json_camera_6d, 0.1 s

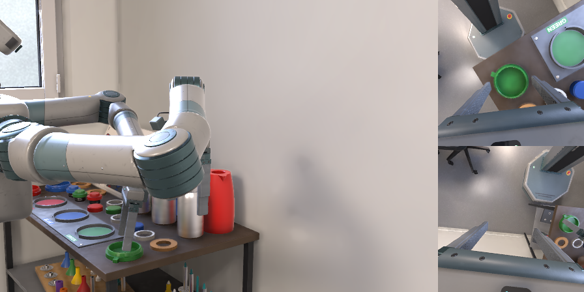R -77 132 1258, -2 98 18, -58 -16 80, 128. L -281 276 1592, -19 97 14, -27 -19 94, 115. Base. Camera 626, 2 -98 -19
{"right": {"position": [-0.077, 0.132, 1.258], "rotation": [-0.816, 0.091, -0.571, -0.577, -0.161, 0.800], "gripper": 0.128}, "left": {"position": [-0.281, 0.276, 1.592], "rotation": [-0.944, -0.142, -0.296, -0.268, -0.189, 0.945], "gripper": 0.115}, "base": [0.000, 0.000, 0.000]}

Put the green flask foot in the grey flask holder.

{"right": {"position": [-0.077, 0.132, 1.258], "rotation": [-0.816, 0.091, -0.571, -0.577, -0.161, 0.800], "gripper": 0.128}, "left": {"position": [-0.282, 0.291, 1.595], "rotation": [-0.939, -0.137, -0.316, -0.288, -0.188, 0.939], "gripper": 0.115}, "base": [0.000, 0.000, -0.001]}
